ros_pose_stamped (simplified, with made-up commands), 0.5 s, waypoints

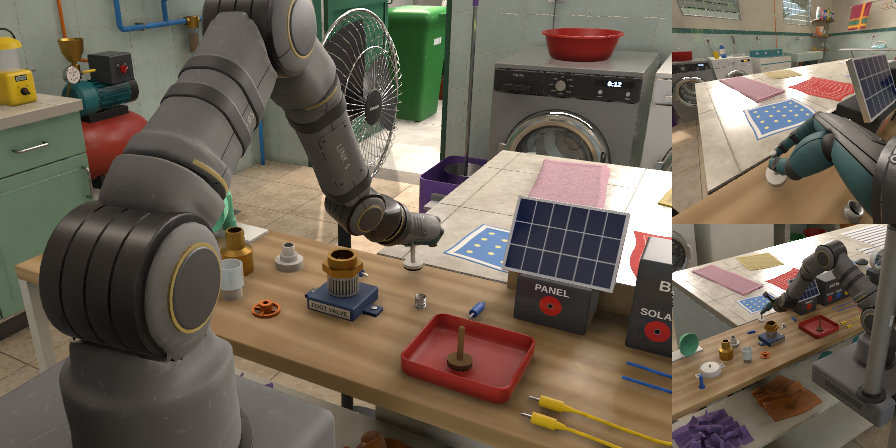R 644 38 64, 60 40 -70, 56 -83 0, 0, tips 13 29 104, 15 44 106, 5 36 58. Base. Camera -226 -348 494, 79 48 -39, 51 -86 -2
pose: {position: {x: 0.6438, y: 0.0377, z: 0.0638}, orientation: {x: -0.881, y: -0.268, z: -0.373, w: 0.114}}
gripper: {position: 0.0000}
thumb: {thumb_x: 0.0126, thumb_y: 0.0292, thumb_z: 0.1042}
index: {index_x: 0.0148, index_y: 0.0445, index_z: 0.1059}
middle: {middle_x: 0.0053, middle_y: 0.0363, middle_z: 0.0578}
base: {forward: 0.0000, left: 0.0000, turn_left: 0.000}

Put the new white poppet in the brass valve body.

pose: {position: {x: 0.5708, y: 0.0551, z: 0.1470}, orientation: {x: -0.892, y: -0.228, z: -0.379, w: 0.097}}
thumb: {thumb_x: 0.0137, thumb_y: 0.0377, thumb_z: 0.1017}
index: {index_x: 0.0157, index_y: 0.0359, index_z: 0.1029}
middle: {middle_x: 0.0053, middle_y: 0.0374, middle_z: 0.0543}
base: {forward: 0.0001, left: -0.0002, turn_left: 0.000}
